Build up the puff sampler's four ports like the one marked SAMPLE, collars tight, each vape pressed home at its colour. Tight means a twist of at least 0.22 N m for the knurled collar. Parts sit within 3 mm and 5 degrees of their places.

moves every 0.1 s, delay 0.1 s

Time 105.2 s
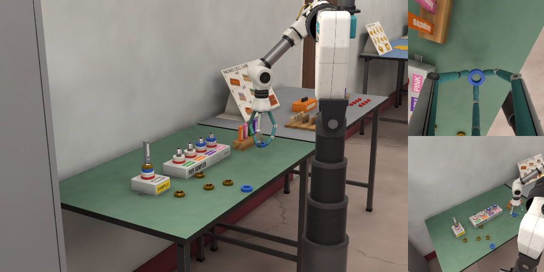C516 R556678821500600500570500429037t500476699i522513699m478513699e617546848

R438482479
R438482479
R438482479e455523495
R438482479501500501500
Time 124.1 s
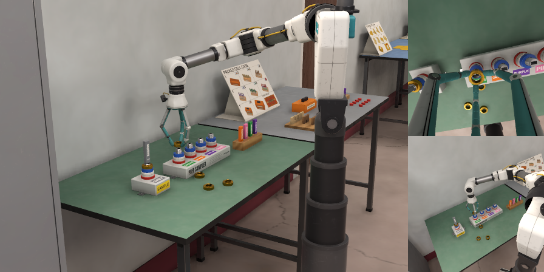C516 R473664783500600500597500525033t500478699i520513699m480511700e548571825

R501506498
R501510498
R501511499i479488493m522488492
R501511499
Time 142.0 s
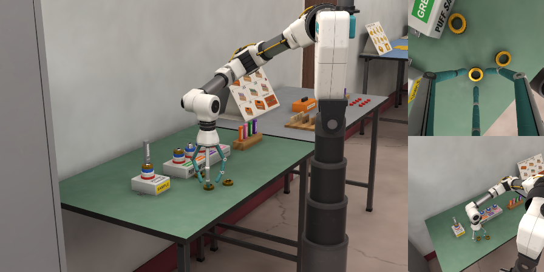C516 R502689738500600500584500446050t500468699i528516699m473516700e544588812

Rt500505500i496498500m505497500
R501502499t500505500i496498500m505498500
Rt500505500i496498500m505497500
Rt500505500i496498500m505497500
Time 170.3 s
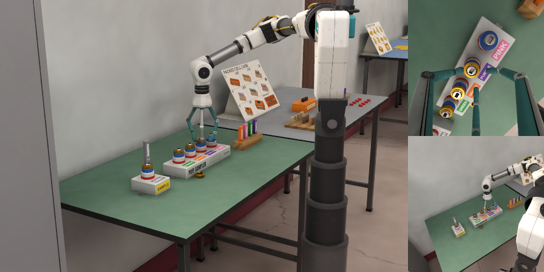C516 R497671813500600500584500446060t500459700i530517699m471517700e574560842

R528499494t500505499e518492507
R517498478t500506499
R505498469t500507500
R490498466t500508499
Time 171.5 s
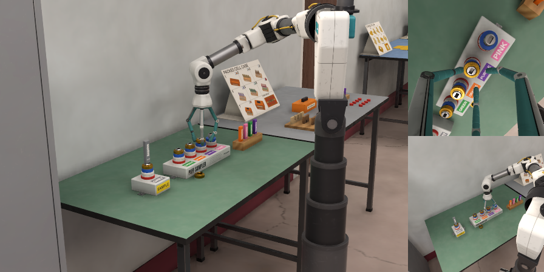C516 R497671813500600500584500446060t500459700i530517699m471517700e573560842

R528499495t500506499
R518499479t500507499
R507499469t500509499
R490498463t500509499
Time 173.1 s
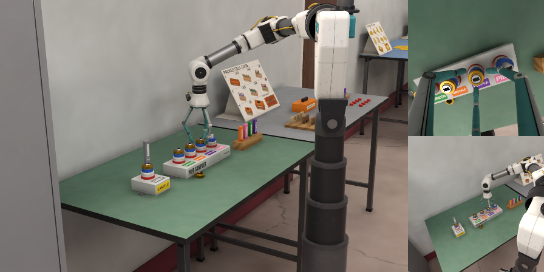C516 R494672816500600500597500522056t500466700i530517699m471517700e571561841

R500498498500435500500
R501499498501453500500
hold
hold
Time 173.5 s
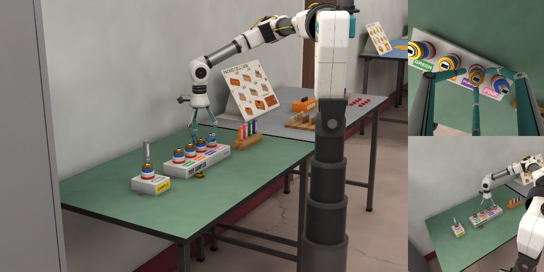C516 R494672816500600500557500582056t500466700i530517699m471517700e571560841

R501498499500498500500
hold
hold
R501499499
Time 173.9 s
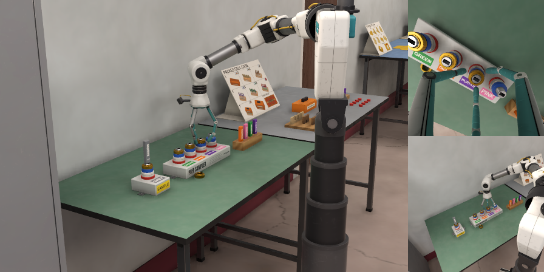C516 R494672816500600500550500586056t500466700i530517699m471517700e571560841

R501499499500490500500
R501499499500472500500
R501499499500455500500
R501498499500446500500
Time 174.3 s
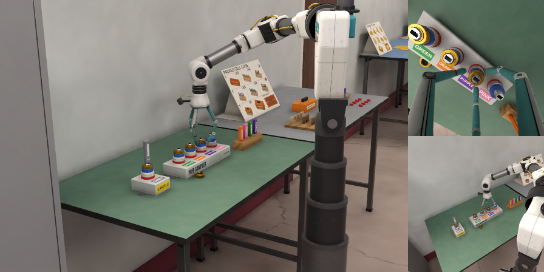C516 R494672816500600500534500594056t500466700i530517699m471517700e571560841

R501498499500443500500
R501498499500442500500e499498500
R501499499500442500500
R501499499500442500500
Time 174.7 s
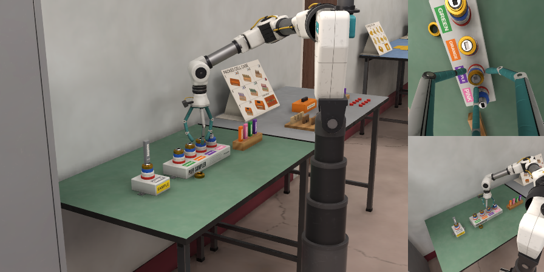C516 R494672816500600500469500595056t500466700i530517699m471517700e571560841

R501499499500452500500
R501498499500470500500
R501498499
hold
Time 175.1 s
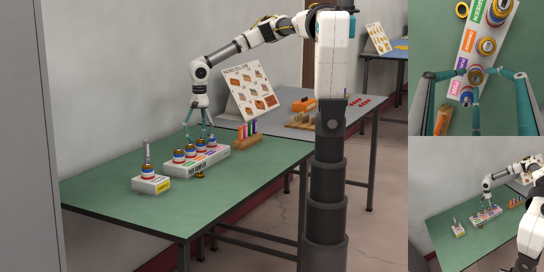C516 R494672816500600500427500568056t500466700i530517699m471517700e571560841

hold
hold
R501498498t500503500i498499500m503498500
R501497498t500505500i496498500m504497500
Rt500505500m505497500
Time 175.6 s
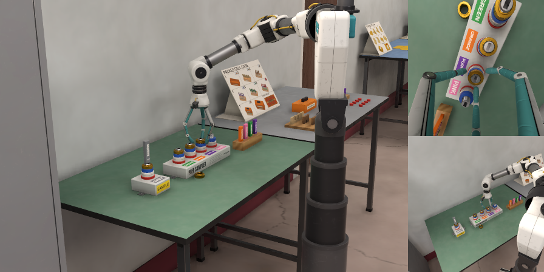C516 R494672816500600500426500567053t500468700i529517699m472516700e571560841

R501498499t500505500i496498500m505497500
Rt500505500i496498500m505497500
Rt500505500i496498500m505497500
Rt500505500i496498500m505497500
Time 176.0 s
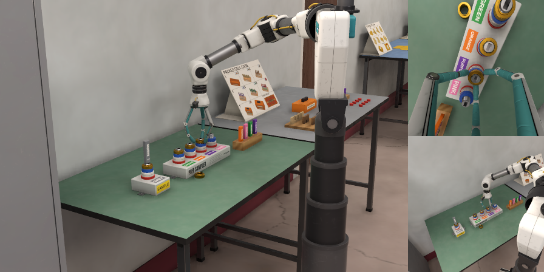C516 R494671816500600500426500567039t500475700i524514699m478513700e571559841

R501499499500504500500t500501500i496498500m500500499
R500499499500521500500i496498500m500500499
R500499499500542500500t500502499i500499500m502499499
R501499499500557500500t500510497i491495497m512493497
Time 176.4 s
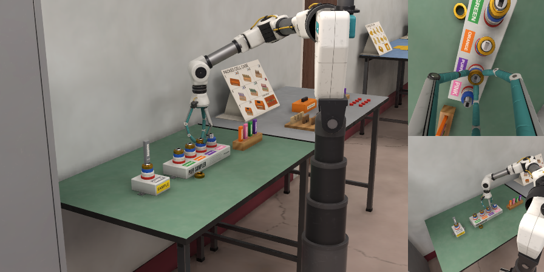C516 R494672816500600500435500576037t500475700i521512700m478513699e571560841

R501499499501563500500t500516495i484492494m519488494e500500500
R501498499501565500500t500518495i480491493m521486493
R500498498501565500500i480491493m520486493
R501498499500565501500i480490493m520485492
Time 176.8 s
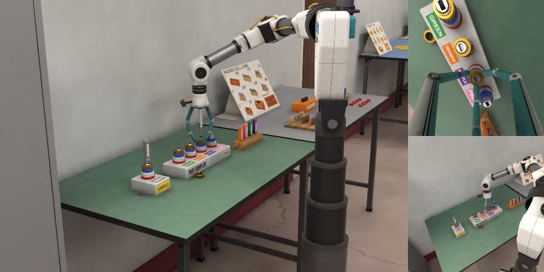C516 R494672816500600500502500600033t500477699i520511699m480513699e571560841

R501498499500565501500t500517495i479489493m521484492
R501498499500566501500e500500500
R501498499500566500500t500518494i478489492m522484491
R501498498500566500500m523484491
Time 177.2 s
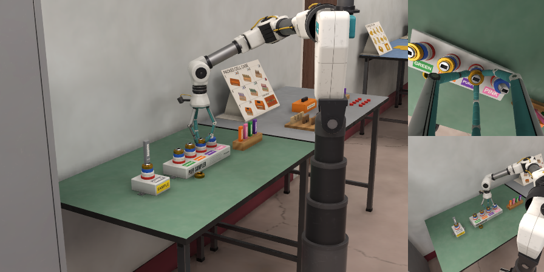C516 R494672816500600500571500571033t500477699i520511699m480513699e571560841

R501498498500565500500t500519494i477488492m523483491
R501498498500565500500i477488491m524482490
R501498498500566500500t500519494i476487491
R501498498500566500500t500521494i473486490m527481489e500500500
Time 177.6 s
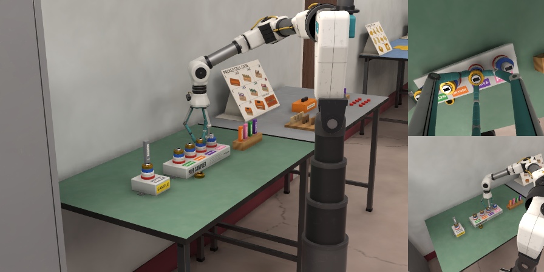C516 R494672816500600500600500502033t500478699i520512699m480513699e571560841

R501498498500566500500t500522493i473486489m527480488
R501498498500565500500
R501498498500565500500
R501498498500565500500
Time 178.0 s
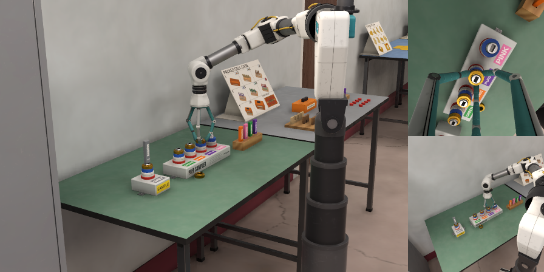C516 R494672816500600500573500432033t500478699i520512699m480512699e571561841

R500498498500566500500
R500498498501566500500e500499500
R500498498501564500500
R500498498500555500500
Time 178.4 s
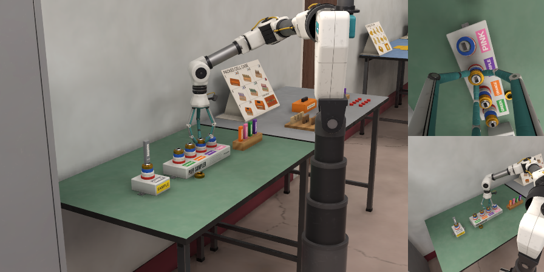C516 R494672816500600500506500400033t500478699i520511699m480512699e572561841

R500498498500543500500i471487489m526479489
R501498498500527500500
R501498498i469490489m523478489
hold
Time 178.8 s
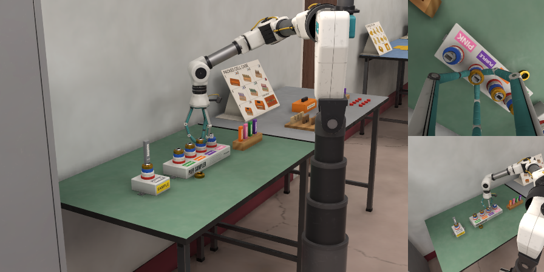C516 R494672816500600500460500408033t500477699i522509699m482514699e571561841

Ri468492489m522477489
hold
Rm522476489
R501498498500511500500
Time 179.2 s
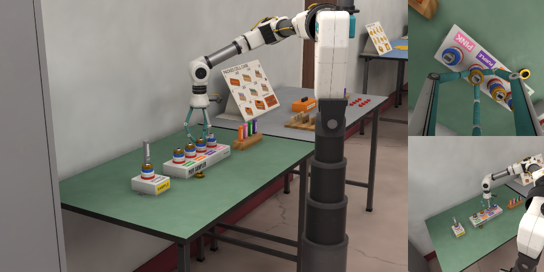C516 R494672816500600500459500409033t500477699i521510699m482513699e571561841

R501498498500529500500
R501498498500535500500i468493488m521475489
R501498498500526500500
Ri467495489m520472489
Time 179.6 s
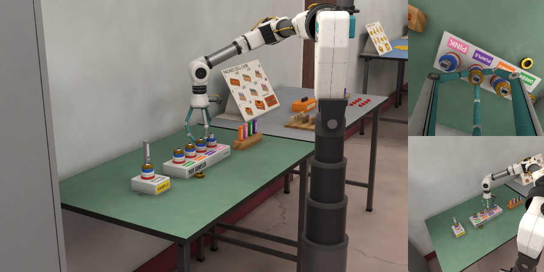C516 R495672816500600500436500423033t500477699i521508698m482515699e571561841

Ri468498489m520470488
Ri467500489m519468488
R500498499500502500500
Ri467501490m519467488
hold
Rt500517495i477495493m518479492
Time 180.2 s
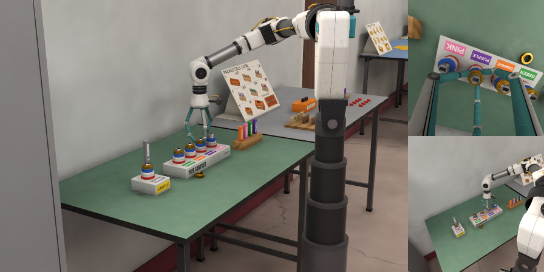C516 R495672816500600500431500427033t500477699i521507698m482515699e572562841

Rt500506499i491501498m505491498
R501499499t500499500i500501500m499500500
Rt500499500i501502500m498500500
Rt500499500i501502500m498500500
Rt500499500i501502500m498500500
Rt500495500i504504500m494502500
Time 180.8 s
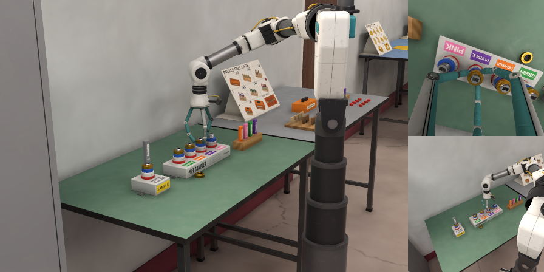C516 R494672816500600500431500428038t500474699i523507699m481517699e572562841

R501497499t500492500i505506500m492501500
R501493498t500494500i504506501m494500500
R501482496t500498500i502504501m497499500
R501471492500499501500i501503501m499499500
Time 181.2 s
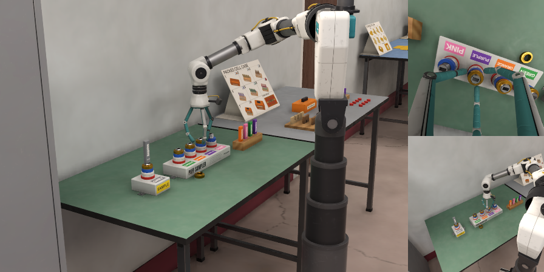C516 R495672816500600500430500428051t500467699i528513699m473518699e572562841

R501469487500494501500m499499500
R502473482500488500500i500501500e501489502
R501482480500482500500
R501488481500479499500
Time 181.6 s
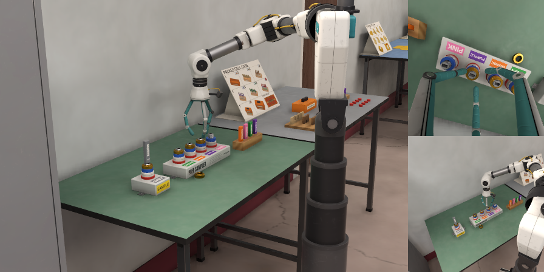C516 R495663813499600500435499424052t500467699i529516700m472517699e573558842

R501493482500478499500
R501495483500478500500
R501497482500477500500
R501498482501477500500
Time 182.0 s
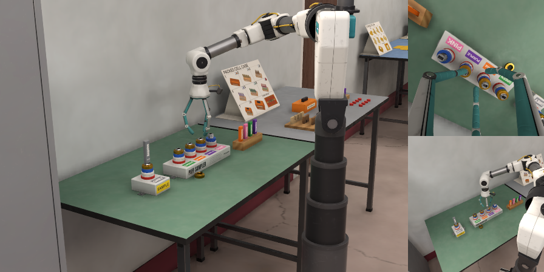C516 R495660807500600500455500411052t500467699i528516700m472516699e571557841

R501499482501477500500
R501500482500477500500
R501501482500477500500
R501501483500477500500
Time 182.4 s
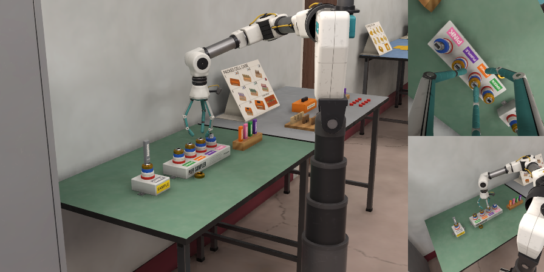C516 R495660801500600500481500402052t500467699i528516700m472516699e569558840

R501502483500477500500
R501502483500477500500
R501503482500477500500
R502503482500477500500e492500496
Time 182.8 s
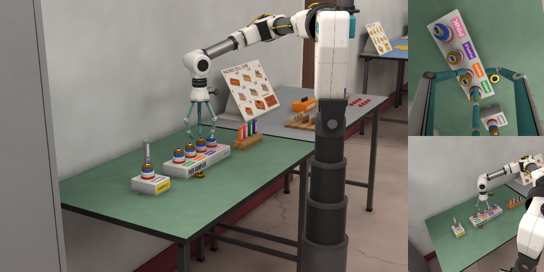C516 R495661796500600500508500400052t500467699i528516700m472516699e566559839

R502504482500477500500
R501503483500477500500
R501504484500478500500
R501504484500478500500
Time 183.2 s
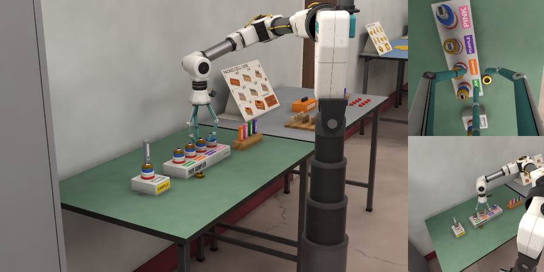C516 R495663790500600500535500406052t500467699i528516700m472516699e563559837

R501505483500477500500
R501505483500477500500
R501506484500477500500
R501507484500477500500
